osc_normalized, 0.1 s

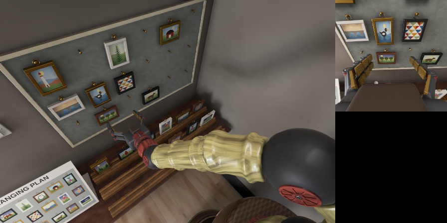R 739 168 413, 97 -1 -26, -1 -100 1, 114. Base. Camera 257 293 1037, 49 -39 -78, -62 -79 1

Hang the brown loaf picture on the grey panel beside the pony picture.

[-0.090, -0.042, -0.109, 0.000, 0.000, 0.000, -0.77, 0.000, 0.000, 0.000]
